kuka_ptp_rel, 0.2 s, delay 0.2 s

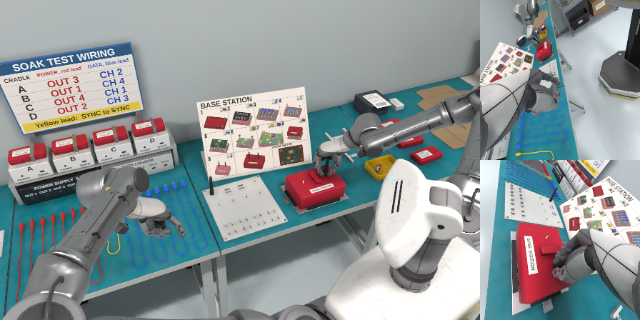R joints 106 87 -128 122 81 -18 19, 583 -339 81, -1 0 -100, 78 63 -1, 6, tips 16 38 134, 25 61 135, 6 60 134, -11 47 60. L joints 115 91 -104 117 134 -63 -49, 512 322 231, 0 14 -99, -6 99 14, 0, tips 27 -85 102, 31 -119 131, 6 -44 70, -11 -41 63. Torso joints 625. Base. Camera -113 455 998, 65 -40 -65, -54 -84 -1

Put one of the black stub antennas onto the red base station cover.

R: PTP_REL {A1 -10.19, A2 -0.67, A3 12.02, A4 3.69, A5 -11.62, A6 -17.36, A7 25.98}
R: GRIP(0.0)
R: SET_thumb({thumb_x -1.3, thumb_y 0.8, thumb_z -0.6})
